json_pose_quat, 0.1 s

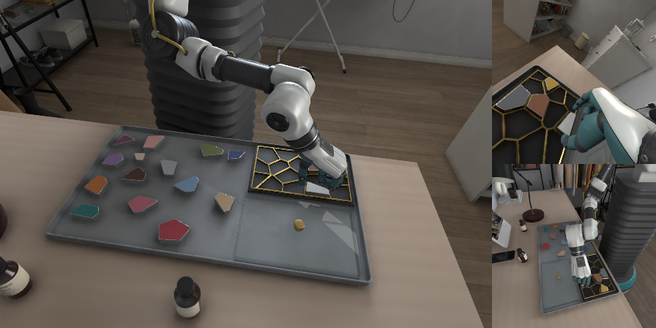R 482 -387 46, 0 0 -100, 96 27 0, 36, tips 15 12 124, 15 81 126, 7 44 74, -10 40 66, -22 39 59. Base. Camera 488 -883 544, -25 67 -70, 92 40 5
{"arm": {"position": [0.482, -0.387, 0.046], "rotation": [0.001, 0.604, 0.797, 0.001], "gripper": 0.036, "thumb": [0.015, 0.012, 0.124], "index": [0.015, 0.081, 0.126], "middle": [0.007, 0.044, 0.074], "ring": [-0.010, 0.040, 0.066], "little": [-0.022, 0.039, 0.059]}, "base": [0.000, 0.000, 0.000]}

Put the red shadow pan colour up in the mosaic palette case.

{"arm": {"position": [0.468, -0.401, 0.059], "rotation": [0.001, 0.643, 0.766, 0.001], "gripper": 0.038, "thumb": [0.015, 0.011, 0.124], "index": [0.015, 0.083, 0.126], "middle": [0.007, 0.044, 0.073], "little": [-0.021, 0.039, 0.059]}}
